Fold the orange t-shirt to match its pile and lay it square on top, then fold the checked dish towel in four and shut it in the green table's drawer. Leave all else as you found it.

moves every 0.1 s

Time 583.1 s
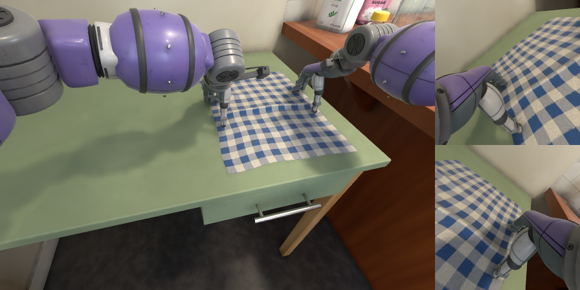C546 R567584381500600502476498597096t516492623i521601626m504606625r487606622e586533284 L500584364500600502520502402096t515508623i521398625m505393625r487393622e440523302 E506546

Lm500499500
L500503501
R500505500
Lm499500500
L500504500
Rt501500500 Lm500501500
R501504499 Lt502500500m500501500
hold
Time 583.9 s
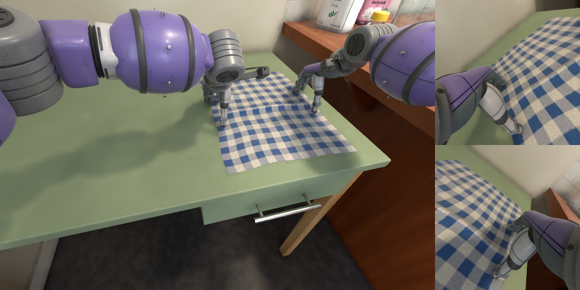C546 R567584381500600502476498597096t516492623i521601626m504607625r487606622e586533284 L500584364500600502520502402096t515508623i521398625m504392625r487393622e440523302 E506546

Rm500500501 L500503500
R500505500 Lm499502500
Li501495498
R500504500m500499500
hold
L500504501
Li500495498m500502501
R501505500m501499500 L500503500i500494498
Li500495498
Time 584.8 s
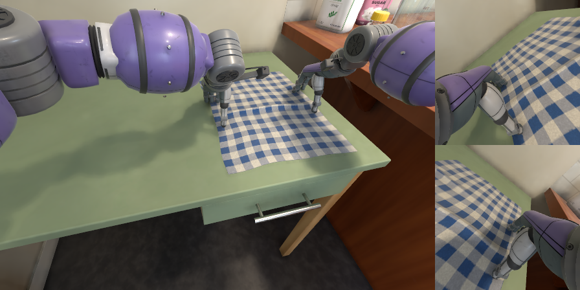C546 R567584381500600502476498597096t516492623i521601626m504607625r487606622e586533284 L500584365500600502520502402096t516509622i521396625m504394625r487393622e440523302 E506546

Li500498499
R500504499 Lm501501501
L500504500i500501501
hold
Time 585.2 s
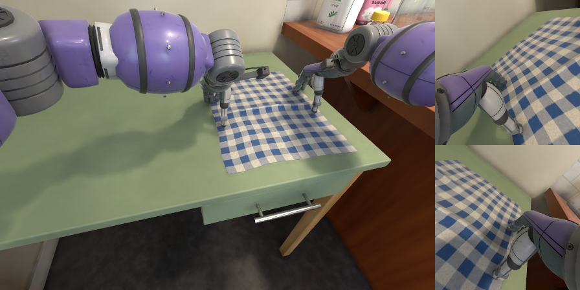C546 R567584381500600502476498597096t516492623i521601626m504607625r487606622e586533284 L500584365500600502520502402096t516509622i521393624m504394625r487393622e440523302 E506546

Lt501500500
R500505500 L500503500
Rm500498501 Lt500499500
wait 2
L500504501
R501504500
Lm500501500
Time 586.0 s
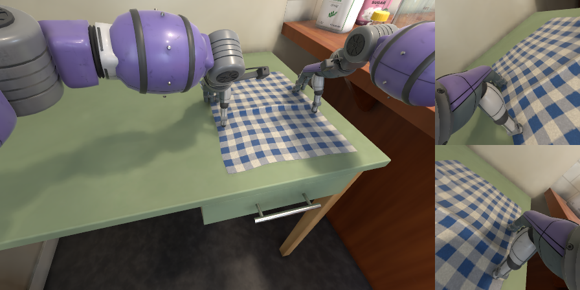C546 R567584381500600502476498597096t516492623i521601626m504607625r487606622e586533284 L500584365500600503520503402096t516508622i521396625m504394626r487393622e440523302 E506546

R500505500
Rm499498501 L500503500
Rm499499500 Lm500501500
hold
L500504500
R501504499 Lt499500500
hold
L500503500
hold
R501505500
hold
L500504500
Rm500499501
R501504500
hold
Lm500501501
L500503500
Rm500499500
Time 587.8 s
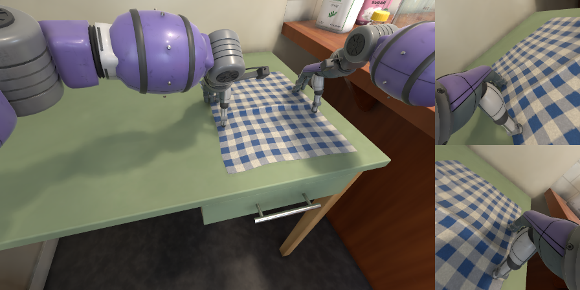C546 R567584381500600502476498597096t516491623i521602625m504606625r487606622e586533284 L500584365500600503520503402096t516508622i521396625m504394625r487393622e440523302 E506546

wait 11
Lm500502500
Rt500501500
hold
hold
hold
hold
hold
Rt500502500
hold
hold
hold
Lm501501501
hold
hold
hold
L500504500499500500500
Rm499499500
hold
Lm500501500
hold
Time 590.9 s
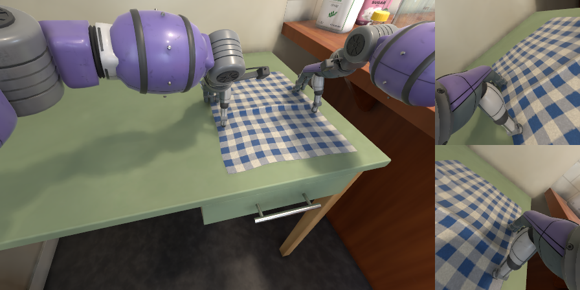C546 R567584381500600502476498597096t516492622i521602625m504606625r487606622e586533284 L500584365500600502521503402096t516508622i521396625m504394625r487393622e440523302 E506546

Rt500504502i501500500m500495501r501497500 Lt499495502i500501500m500505500r500503500
Rt500503501i500502499m500496500r501498500 Lt500496502i501500500m500504501r500502500
Rm500496501 Li500499500m500504501
R500505500i500503499 Li500497499m500503501
